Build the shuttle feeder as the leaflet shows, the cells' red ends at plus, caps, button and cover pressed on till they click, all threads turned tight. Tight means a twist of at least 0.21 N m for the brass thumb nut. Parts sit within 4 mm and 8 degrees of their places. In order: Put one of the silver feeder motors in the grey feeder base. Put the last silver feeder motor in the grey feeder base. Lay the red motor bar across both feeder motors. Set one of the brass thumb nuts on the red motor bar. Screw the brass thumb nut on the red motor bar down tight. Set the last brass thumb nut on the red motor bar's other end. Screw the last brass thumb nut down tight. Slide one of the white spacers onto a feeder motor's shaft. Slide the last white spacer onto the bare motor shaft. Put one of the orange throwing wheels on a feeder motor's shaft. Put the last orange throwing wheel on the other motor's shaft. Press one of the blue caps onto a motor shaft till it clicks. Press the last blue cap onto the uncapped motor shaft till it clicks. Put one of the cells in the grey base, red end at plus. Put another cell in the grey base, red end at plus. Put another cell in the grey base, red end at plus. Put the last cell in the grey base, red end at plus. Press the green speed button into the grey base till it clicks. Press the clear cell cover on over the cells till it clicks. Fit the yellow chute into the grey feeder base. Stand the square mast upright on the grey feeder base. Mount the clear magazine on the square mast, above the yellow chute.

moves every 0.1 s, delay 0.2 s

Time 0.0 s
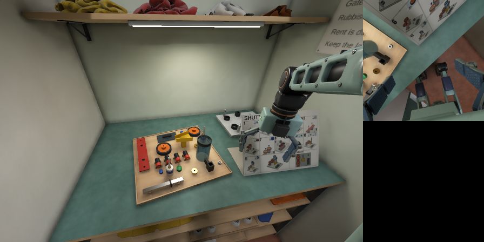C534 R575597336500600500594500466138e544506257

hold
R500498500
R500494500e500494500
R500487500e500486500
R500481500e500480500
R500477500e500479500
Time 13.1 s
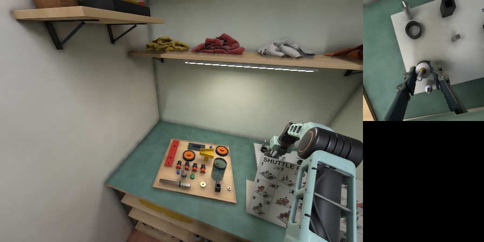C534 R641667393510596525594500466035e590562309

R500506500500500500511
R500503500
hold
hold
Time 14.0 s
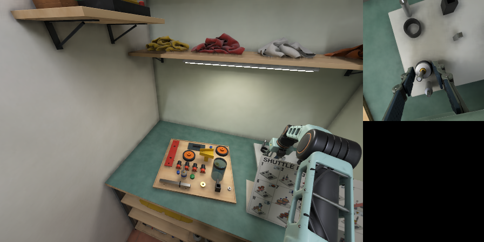C534 R641671393510596525594500466046e590564310

R499470500
R497461500
R494454499
R482454497500501500500
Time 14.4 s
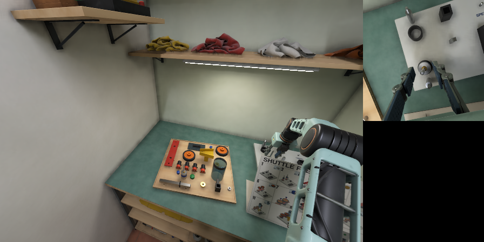C534 R641659393510596526594500466046e589558308

R468460494501502500500
R457469493501503499500
R452478492502504499500
R449486492502506499500
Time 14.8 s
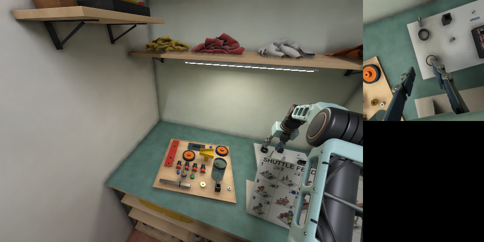C534 R631640391511596527593500463046e582544303

R447489491502506499500
R446491491503507499500
R448493491503507499503
R447495491502507499500
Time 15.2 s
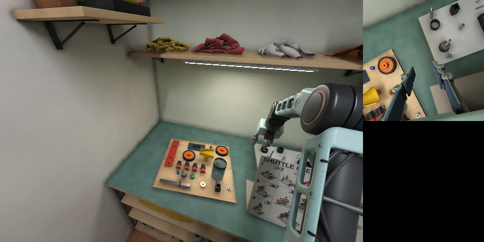C534 R609634388516594530590499456046e566528297

R447496491502507499500
R446497491503508498500
R447498490503508498500
R447499491503508498500
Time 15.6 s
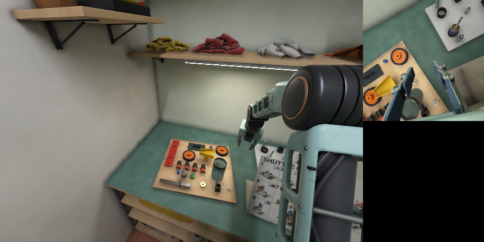C534 R588632385520593532585500447049e549520292

R446499491503508498503
R446499491503507497500
R446500490502507497500
R446500491502508498500
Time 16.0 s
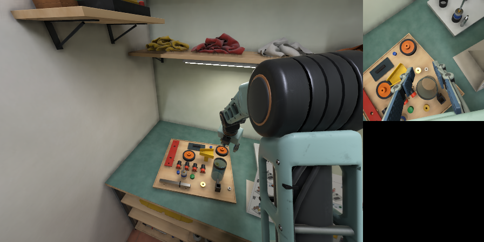C534 R562631380528589535577500437051e532516286

R446501491502508498500
R446502491502507498500
R447502491502506498500
R446503490502505498500
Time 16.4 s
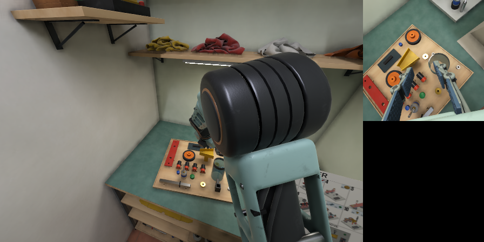C534 R538631376536587534570500428052e516517282

R446505491502504498500
R446508491
R450512492500501500500
R464523493
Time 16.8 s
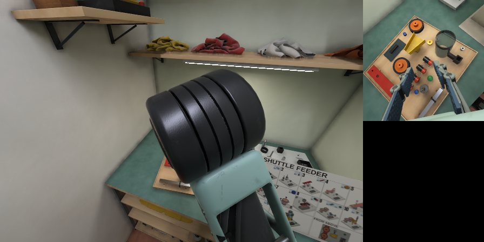C534 R515632373541585534565500424052e503520279

R481534496
R493532499
R498521500
R500510500
